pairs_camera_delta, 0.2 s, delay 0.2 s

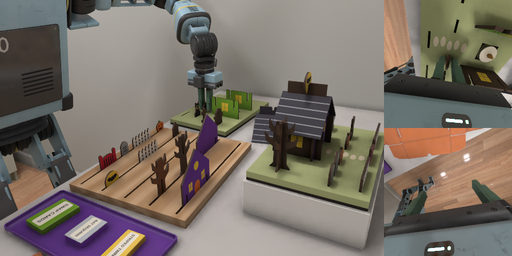R -636 53 407, 5 92 40, -67 32 -67, 110. L 47 -75 1167, 5 92 40, 80 20 -56, 18. Base. Camera 1235, -5 -92 -40

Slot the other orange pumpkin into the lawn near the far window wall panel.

R: position x=-1 y=+0 z=+0 | L: position x=+0 y=-6 z=-2 rotation rx=-0.1 ry=+0.0 rz=-0.1 | base forward=+0 left=+0 turn_left=+0.0
